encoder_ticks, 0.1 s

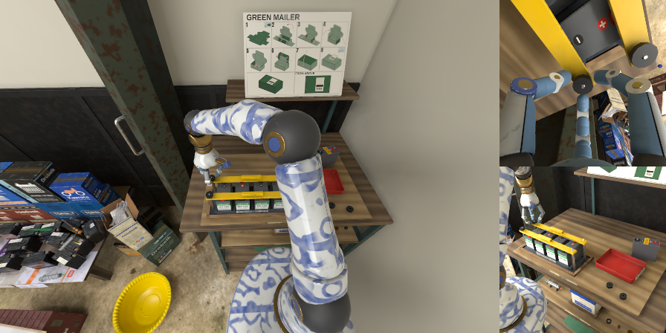R joints -14 33 30 87 -18 65 -72, 475 284 990, -1 -1 -100, -49 87 -1, 35, tips 0 -26 147, 22 13 147, -22 13 147. Torso joints 525. Base. Camera 19 148 1548, 67 -3 -74, -4 -100 0
1891,2426,2389,3039,1846,2788,1229,35,0,-26,147,22,13,147,-22,13,147,525,0,0,2048

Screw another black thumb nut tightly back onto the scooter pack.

1940,2440,2462,3045,1799,2792,932,35,0,-26,146,21,12,146,-22,13,146,525,0,0,2048
